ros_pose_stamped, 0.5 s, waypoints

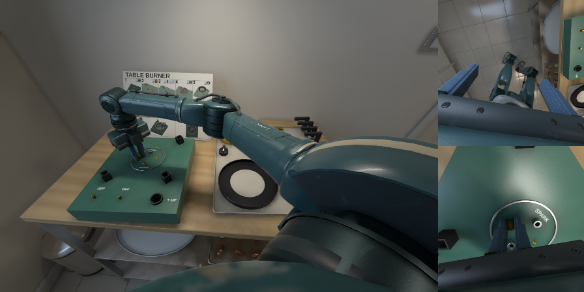R 605 -120 931, 1 0 -100, 22 -98 0, 14. L 309 251 1210, 0 0 -100, 34 -94 0, 110. Base. Head -41 40. Camera 94 -55 1336, 58 -50 -64, -65 -76 0
right_pose: {position: {x: 0.6054, y: -0.1197, z: 0.9308}, orientation: {x: -0.994, y: -0.111, z: -0.003, w: 0.001}}
right_gripper: {position: 0.0136}
left_pose: {position: {x: 0.3094, y: 0.2514, z: 1.2100}, orientation: {x: -0.985, y: -0.173, z: -0.002, w: 0.001}}
left_gripper: {position: 0.1100}
base: {forward: 0.0000, left: 0.0000, turn_left: 0.000}
head: {pan: -0.713, tilt: 0.697}

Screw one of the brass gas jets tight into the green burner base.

right_pose: {position: {x: 0.6055, y: -0.1210, z: 0.9318}, orientation: {x: -0.913, y: 0.407, z: 0.000, w: 0.003}}
right_gripper: {position: 0.0082}
left_pose: {position: {x: 0.3093, y: 0.2510, z: 1.2102}, orientation: {x: -0.985, y: -0.173, z: -0.002, w: 0.001}}
base: {forward: -0.0001, left: 0.0000, turn_left: 0.000}
